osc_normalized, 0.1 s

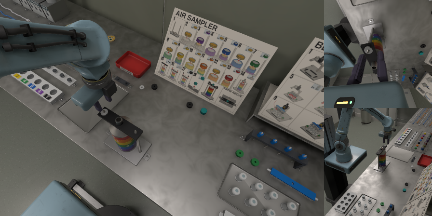R 445 157 230, 1 0 -100, 100 1 1, 29. Base. Camera 285 -125 664, 45 26 -86, 55 -83 4

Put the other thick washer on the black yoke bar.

[0.123, 0.034, -0.038, 0.000, 0.000, 0.000, 0.20, 0.000, 0.000, 0.000]
